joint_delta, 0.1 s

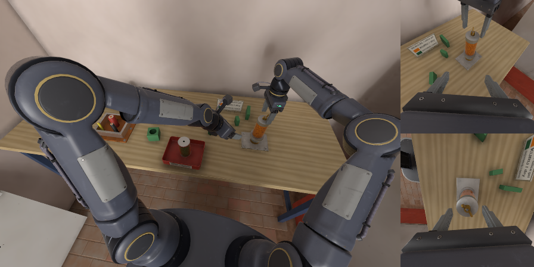R joints 8 55 42 56 -51 89 106, 609 -155 204, -1 0 -100, 98 22 -1, 70. L joints -29 22 -6 117 13 8 142, 477 -7 223, 49 -49 -72, -70 -71 0, 85. Torso joints 536. Base. Camera 47 17 722, 60 14 -79, 23 -97 0

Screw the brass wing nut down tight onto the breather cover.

R504463504509509506492500 L499500499501500500501500 B500500500
